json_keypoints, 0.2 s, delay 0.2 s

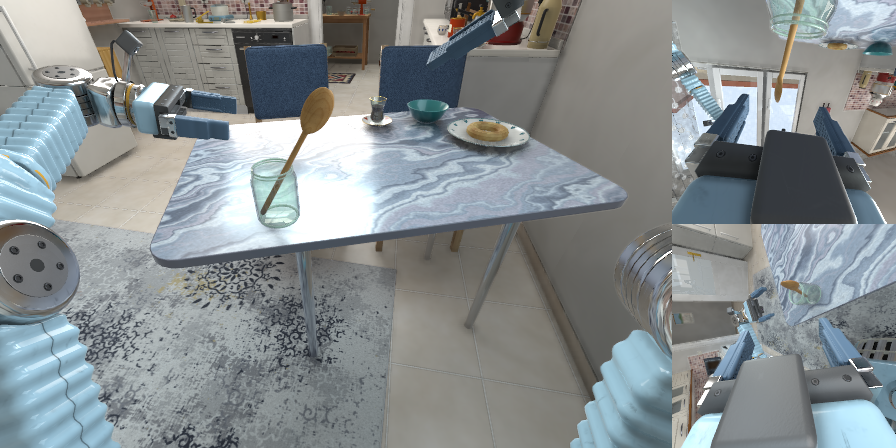R 462 -100 366, 49 65 -58, 1 -67 -74, 94. L 578 172 223, 14 -97 -19, 99 12 7, 94. Camera 59 -15 391, 79 1 -61, 0 -100 -1
{"right": {"points": [403.7, -178.5, 436.2, 461.6, -62.2, 408.4, 462.4, -138.7, 323.9]}, "left": {"points": [561.4, 288.8, 246.2, 634.2, 179.3, 227.6, 521.4, 165.1, 219.1]}}

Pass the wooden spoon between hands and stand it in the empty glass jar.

{"right": {"points": [403.7, -178.6, 436.1, 461.7, -62.4, 408.3, 462.5, -138.9, 323.7]}, "left": {"points": [560.4, 296.5, 248.7, 633.0, 186.8, 230.4, 520.2, 172.8, 221.8]}}
